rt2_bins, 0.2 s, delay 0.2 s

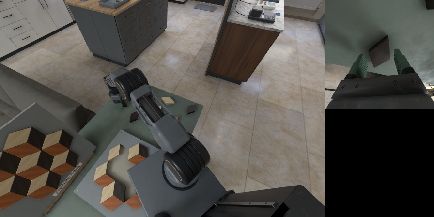R 636 66 876, 0 0 -100, -88 48 0, 68. Base. Camera 1 128 1600, 48 -31 -82, -54 -84 0

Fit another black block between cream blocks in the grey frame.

0 128 128 126 128 128 128 70 128 128 128
